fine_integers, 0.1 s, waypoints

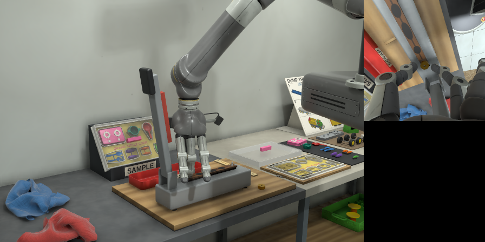R 465 331 122, 0 0 -100, -99 13 0, 33, tips 0 -29 176, 30 125 157, 0 27 178, -30 125 157. Camera -691 689 543, 93 -27 -23, -28 -96 1
46478,33118,12244,-20711,23579,-28,3297,0,-2928,17614,3034,12493,15659,0,2699,17783,-3034,12497,15677

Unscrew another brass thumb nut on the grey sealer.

46447,33038,11128,-19981,24204,-30,3318,0,-2919,17622,3034,12423,15651,0,2711,17863,-3034,12431,15707
